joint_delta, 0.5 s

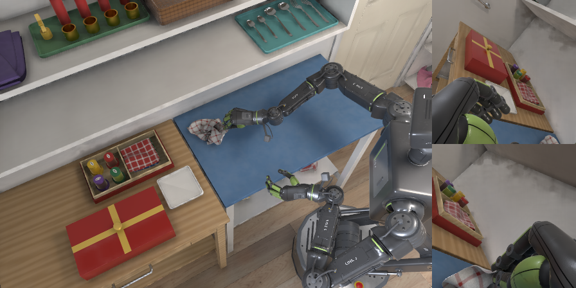R joints 81 43 -99 89 -5 -39 88, 691 -194 924, 65 -3 -76, 74 24 63, 0, tips 14 39 125, 22 49 125, 4 49 126, -13 47 122, -27 49 109. L joints 55 37 -79 141 -15 -94 158, 451 51 1012, 70 -67 -25, -69 -72 1, 40, tips 15 -20 124, 21 -74 125, 4 -75 125, -12 -75 122, -27 -77 109. Torso joints 375. Base. Camera 488 698 2206, 15 -52 -84, -97 -22 -4

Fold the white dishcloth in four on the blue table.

R592502502591698377482501t502516494i498492497m500496499r500500500l499501500 L502499502501504498498501t500500500l500500500 T498 B500500500
